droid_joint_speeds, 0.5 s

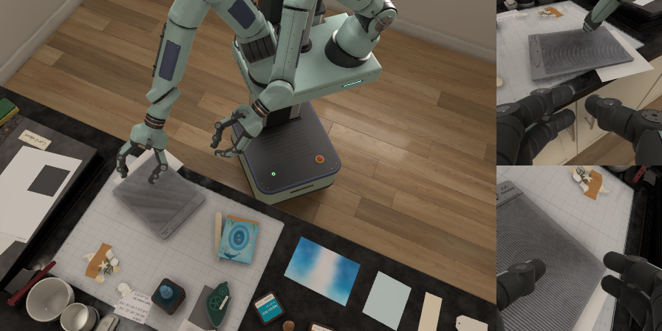R joints 11 9 -58 130 -28 -22 86, 330 -734 994, 42 -54 -72, -45 -82 35, 65, tips 0 -51 177, 15 37 178, -15 38 178. L joints -90 64 -34 108 127 43 -48, 326 -457 994, 17 -81 -56, -97 -25 6, 12, tips 0 18 177, 15 -17 178, -15 -16 178. Torso joints 534. Camera 961 -616 2149, -42 18 -89, 34 94 3

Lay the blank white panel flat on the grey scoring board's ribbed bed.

[0.35, -0.03, -0.14, 0.35, -0.19, -1.04, -0.19, 0.68, 0.000, 0.017, -0.002, 0.000, -0.006, -0.002, 0.000, -0.007, -0.002, 0.00, 0.00, 0.00, 0.00, 0.00, 0.00, 0.00, 0.92, 0.000, 0.000, 0.000, 0.000, 0.000, 0.000, 0.000, 0.000, 0.000, 0.000]
